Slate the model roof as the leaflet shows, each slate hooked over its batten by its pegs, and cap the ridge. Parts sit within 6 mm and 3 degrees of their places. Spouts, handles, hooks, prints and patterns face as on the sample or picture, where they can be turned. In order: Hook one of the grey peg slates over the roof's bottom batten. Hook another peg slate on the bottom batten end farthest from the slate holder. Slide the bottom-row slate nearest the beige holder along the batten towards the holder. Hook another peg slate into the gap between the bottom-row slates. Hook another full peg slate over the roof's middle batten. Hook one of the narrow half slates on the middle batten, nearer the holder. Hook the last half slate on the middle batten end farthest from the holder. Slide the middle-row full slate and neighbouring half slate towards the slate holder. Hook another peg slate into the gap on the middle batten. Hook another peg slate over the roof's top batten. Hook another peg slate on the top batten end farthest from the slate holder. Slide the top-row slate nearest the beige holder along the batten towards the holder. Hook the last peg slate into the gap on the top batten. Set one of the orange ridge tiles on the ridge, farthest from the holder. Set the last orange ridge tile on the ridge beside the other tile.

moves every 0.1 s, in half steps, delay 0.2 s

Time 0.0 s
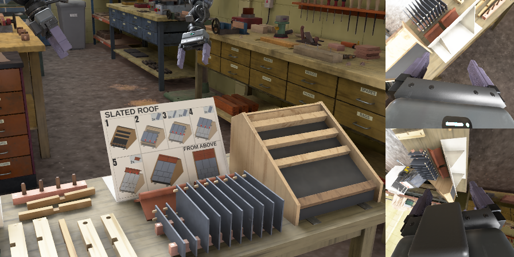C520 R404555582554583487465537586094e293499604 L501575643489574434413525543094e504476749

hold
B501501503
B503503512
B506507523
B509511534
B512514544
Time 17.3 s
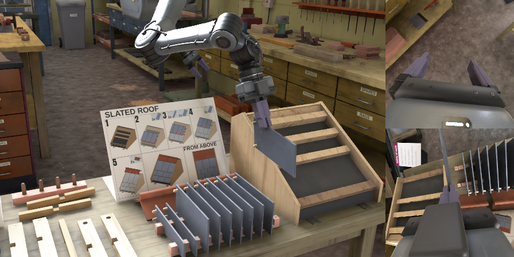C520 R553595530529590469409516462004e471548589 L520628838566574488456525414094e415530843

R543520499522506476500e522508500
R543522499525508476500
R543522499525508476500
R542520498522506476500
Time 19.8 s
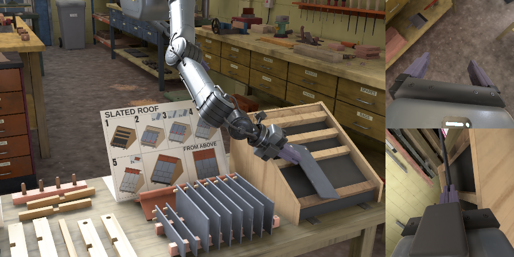C520 R579623540584554513445580525004e494558592 L520629838566574488456525414094e415530843

R486528510491486521508
R485528512489486521508
R492518509491490513508
R497508505496496507508
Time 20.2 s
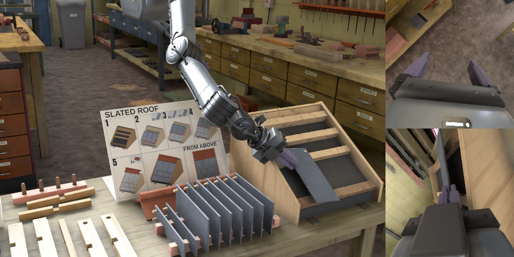C520 R577629542576563516435574517009e494557592 L520629838566574488456525414094e415530843

R499500502499498502508
R500500500
hold
hold
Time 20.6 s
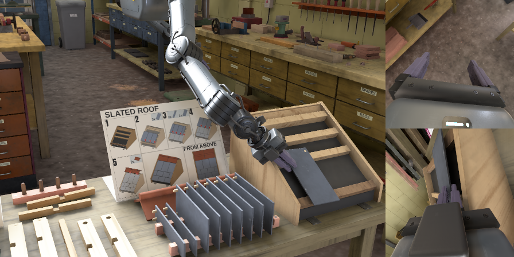C520 R576630543573567516431571514011e494557592 L520629838566574488456525414094e415530843

R500500500499500502510
R500500500499500502505
R497502501499498502500
R494502498493492510500
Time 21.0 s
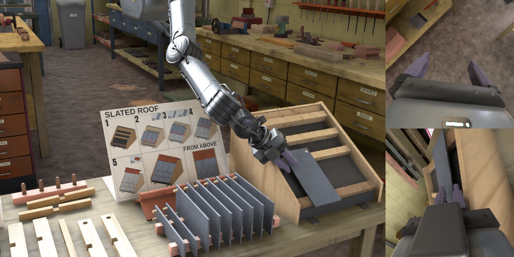C520 R576630542572567516431571513021e494557591 L520628838566574488456525414094e415530843

R492500495489486521500
R495492492487482527500
R498480489487482527500
R500460486490486522500
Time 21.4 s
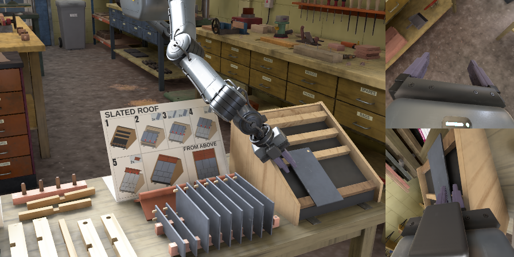C520 R575630542563576517423564504016e495555590 L520628838566574488456525414094e415530843

R496446483489490517500
R478458479481492514500
R455480481473494516500
R444496483470494517500
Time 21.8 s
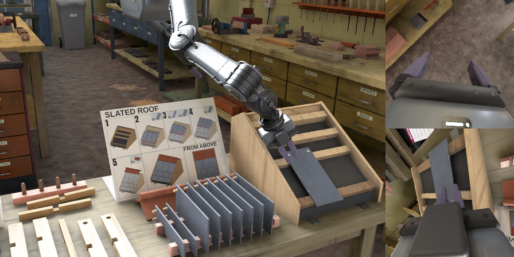C520 R574621538549586515414550490016e497548585 L520629838566574488456525414094e415530843

R444500483469492515500
R445500481467492514500
R445498481469494515500
R444500483469494515500
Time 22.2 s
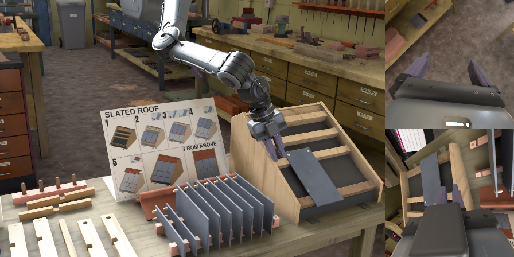C520 R562620534538593496410535475016e484549586 L520628838566574488456525414094e415530843

R445498481467492514500
R445498481469492515500
R445502481470492514500
R451520483472494513500
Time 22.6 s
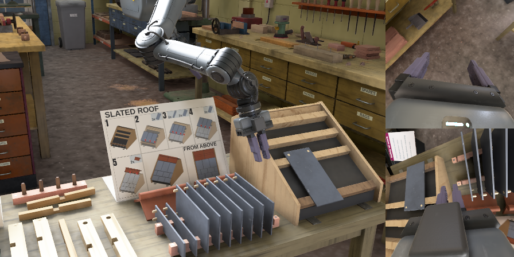C520 R550620530527593475408517464016e471549589 L520628838566574488456525414094e415530843

R458542487476496511500
R477558495486496507500
R492564497
R501552498498500499500
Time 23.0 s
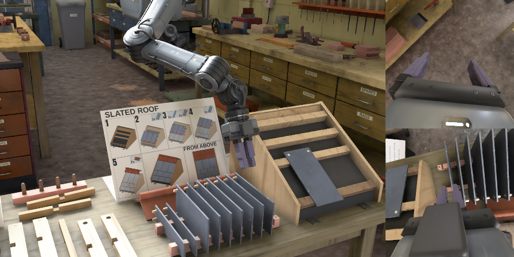C520 R540626527520589458409501458016e461549593 L520629838566574488456525414094e415530843

R502538501
R499522502
R500506500
hold
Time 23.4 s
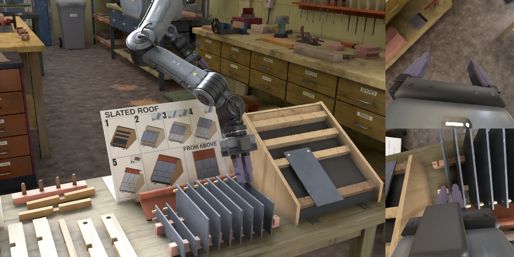C520 R539636527520588457409500458016e462552595 L520628838566574488456525414094e415530843

hold
R500500500500500500484
hold
hold
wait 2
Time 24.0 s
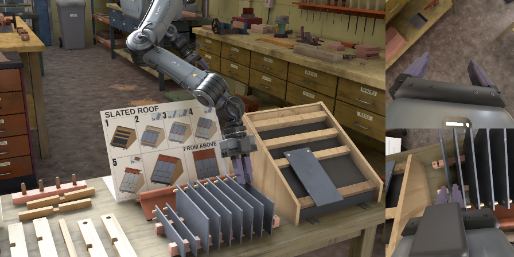C520 R539637527520588457409500458016e462552595 L520629838566574488456525414094e415530843

hold
R500496500
R500476500
R500452500
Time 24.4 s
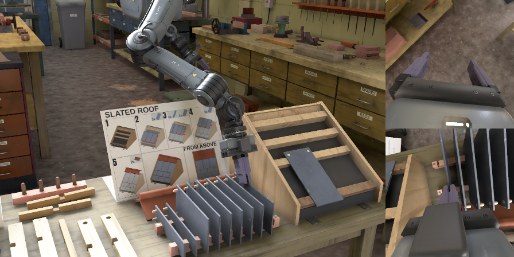C520 R539637527520588457409500458004e462552595 L520629838566574488456525414094e415530843

R501426498500500500500
R501408498e492498502
R501398498e496502502
R503398499e501490491
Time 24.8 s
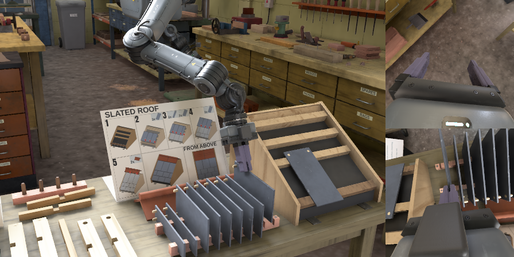C520 R539624527520588458409500458004e460550594 L520628838566574488456525414094e415530843

R504396498e506478480
R512398500502502497500e514468471
R540418509509504489500e528466464
R568446516517504485500
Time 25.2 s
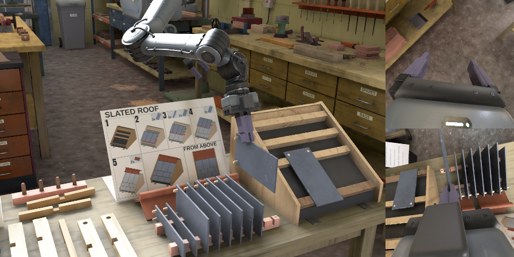C520 R540602527520589458409501458004e460548593 L520628838566574488456525414094e415530843

R589480521522504481500
R596506524522506476500
R597522527523508475500e553514496
R597524527525506476500e553512496
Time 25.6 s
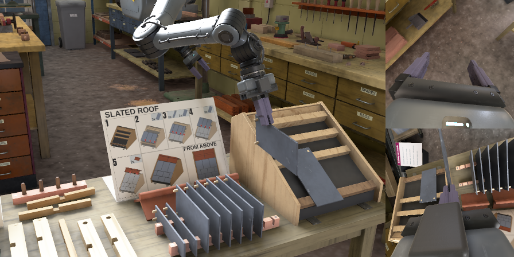C520 R555594531530591470409518462004e470544586 L520629838566574488456525414094e415530843

R598522525525506476500e555516500
R599522524523506475500
R598522525523506475500
R598520525525506476500
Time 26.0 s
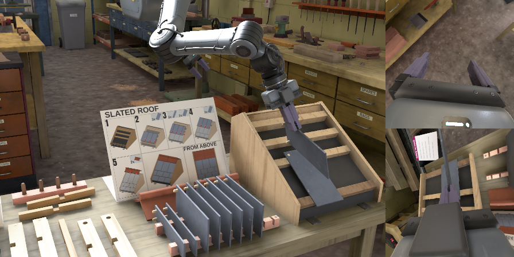C520 R577599537545588486413540473004e482547585 L520629838566574488456525414094e415530843

R599520524525508476500
R597520522523508475500
R591522525523506475500
R583524527525508476500
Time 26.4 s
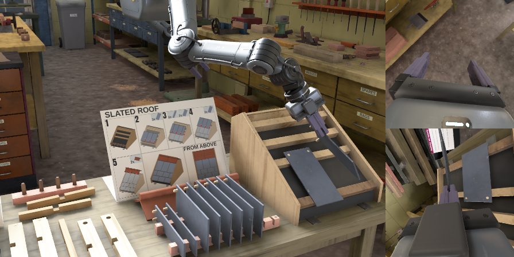C520 R599604542560580499421559487004e497551587 L520629838566574488456525414094e415530843

R564530527524510477500
R540540530524510477500
R514550533526512479500
R500550533525514480500
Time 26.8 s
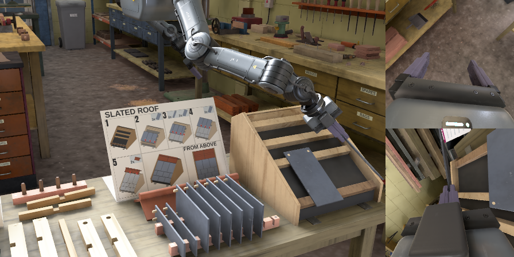C520 R615610548573568509432573504004e509554591 L520628838566574488456525414094e415530843

R496542528520512484500
R497532519515508488500
R499516509507504493500
R499504502502502497500
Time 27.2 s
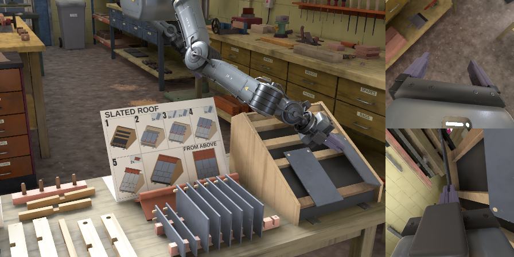C520 R615621555582555513443579523004e510561598 L520628838566574488456525414094e415530843

R500498500501500498500
hold
hold
hold
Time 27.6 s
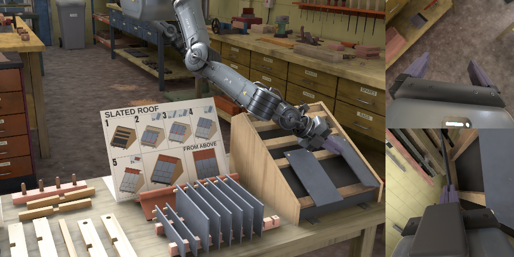C520 R615622556583554513445580526004e510562599 L520628838566574488456525414094e415530843

hold
R501508506498500499508
R501520510497498501500
R494528513495492511500
R489526510491486521500
R484530511488484526508
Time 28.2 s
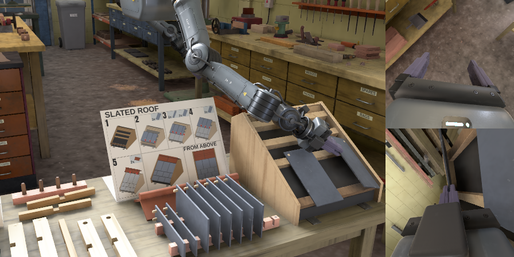C520 R615624557583554513444579524004e510563600 L520629838566574488456525414094e415530843

R484530514486484525508
R489520510492488516508
R495508504496494507508
hold
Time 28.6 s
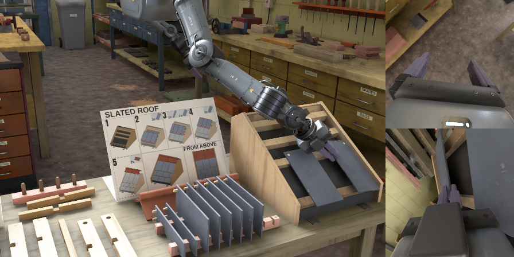C520 R613630559572567516431571513010e513559597 L520629838566574488456525414094e415530843

hold
R502500501500500500510
R502500501500500500505
R502498501499498502500
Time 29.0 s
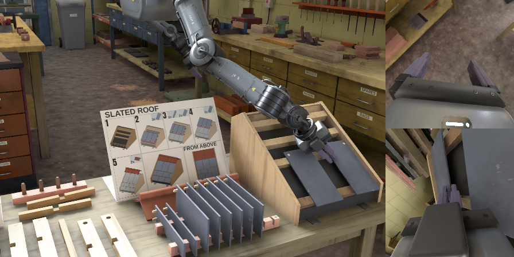C520 R612631559570570517429569511011e513559596 L520629838566574488456525414094e415530843

R497498498494492513500
R490500493490486522500
R475498484487482527500
R456500476487482527500
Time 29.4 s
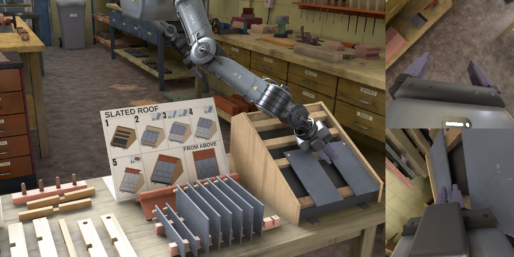C520 R611631559566573517425566507016e515557595 L520628838566574488456525414094e415530843

R447502475491488521500
R449502476495494511500
R450502477497496508500
R451504480498496506500
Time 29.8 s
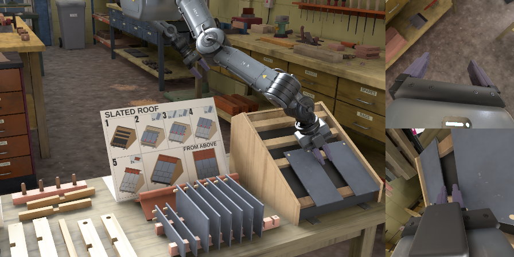C520 R604631555550585517415551493015e518550590 L520629838566574488456525414094e415530843

R457502482497496505500
R462502485498498503500
R479502491
R494502498
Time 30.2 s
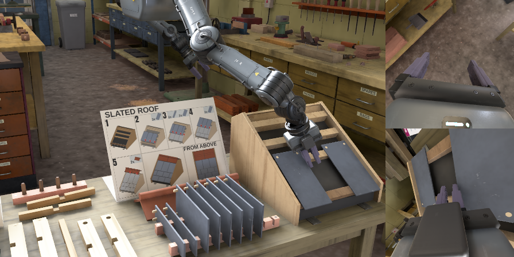C520 R593631550545588517412547489015e512548588 L520629838566574488456525414094e415530843

hold
hold
R503500502
R511494502499498502500
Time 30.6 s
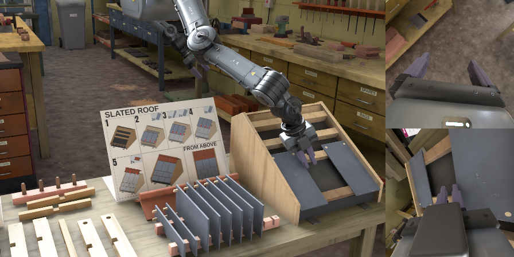C520 R591631549545588517412547489015e511548587 L520628838566574488456525414094e415530843

R514472493498498503500
R509452482496496507500
R476452470487496509500
R442462465480496509500
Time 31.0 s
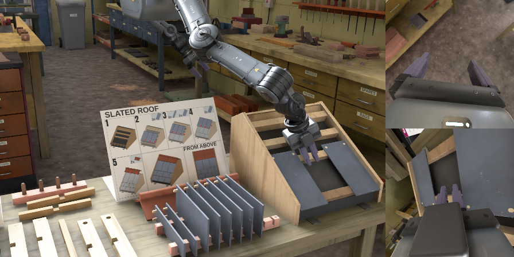C520 R593627548543589516411545487016e513547587 L520628838566574488456525414094e415530843

R410482466474494511500
R401494465469492511500
R398498463467494510500
R396498462466494512500
